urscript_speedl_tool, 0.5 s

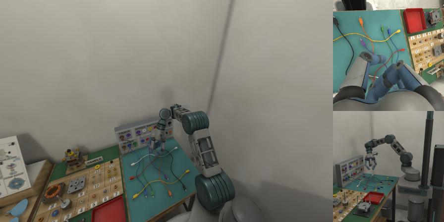R -82 594 483, -27 86 -42, -85 -1 53, 21, tips 0 -22 157, -23 0 94, 0 18 157, 17 0 122. Base. Camera 761, 0 51 86, 100 0 0

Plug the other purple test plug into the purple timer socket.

speedl(in_tool([-0.039, -0.025, 0.059, 0.54, 0.03, -0.93]), a=5)
rq_move(221)
set_thumb([0.000, 0.000, 0.000])
set_index([0.000, 0.000, 0.000])
set_middle([0.000, 0.000, 0.000])
set_ring([0.000, 0.000, 0.000])
set_base([0.000, 0.000, 0.000])
